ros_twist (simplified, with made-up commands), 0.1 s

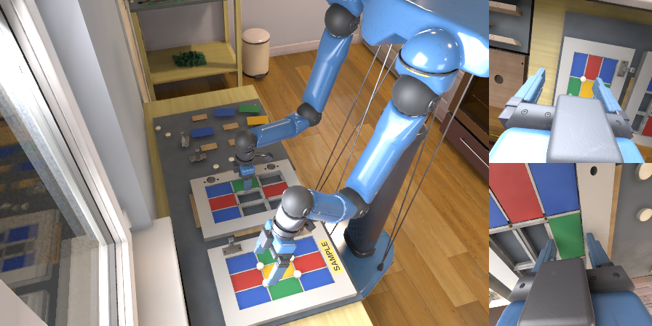R 463 -63 50, 0 -7 -100, 1 -100 7, 60. L 528 398 237, 37 14 -92, 3 -99 -14, 94. Base. Camera 701 870 1152, -17 -67 -72, -96 26 -1

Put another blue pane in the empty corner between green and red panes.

right_twist: {linear: {x: 0.065, y: -0.217, z: 0.052}, angular: {x: 0.00, y: 0.00, z: 0.00}}
right_gripper: {position: 0.070}
left_twist: {linear: {x: 0.000, y: 0.000, z: 0.000}, angular: {x: 0.00, y: 0.00, z: 0.00}}
left_gripper: {position: 0.094}
cmd_vel: {linear: {x: 0.000, y: 0.000}, angular: {z: 0.00}}
